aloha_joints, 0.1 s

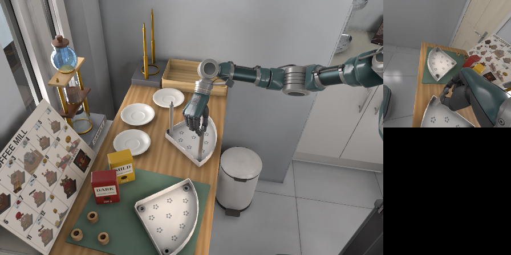R joints 35 38 -19 69 80 -84 -47, 561 -252 169, -21 16 -96, 58 81 1, 4, tips 15 32 124, 16 59 126, 7 43 74, -10 41 66, -21 39 59. Torso joints 895. Base. Camera 603 607 993, 0 -73 -69, -100 -4 5
[0.603, 0.660, -0.333, 1.212, 1.393, -1.461, -0.827, 0.05, 0.015, 0.032, 0.124, 0.016, 0.059, 0.126, 0.007, 0.043, 0.074, -0.010, 0.041, 0.066, -0.021, 0.039, 0.059, 0.895, 0.000, 0.000, 0.000]

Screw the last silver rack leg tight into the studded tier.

[0.590, 0.665, -0.326, 1.229, 1.388, -1.447, -0.800, 0.00, 0.017, 0.048, 0.120, 0.019, 0.044, 0.120, 0.007, 0.043, 0.071, -0.010, 0.041, 0.063, -0.021, 0.039, 0.057, 0.895, 0.000, 0.000, 0.000]
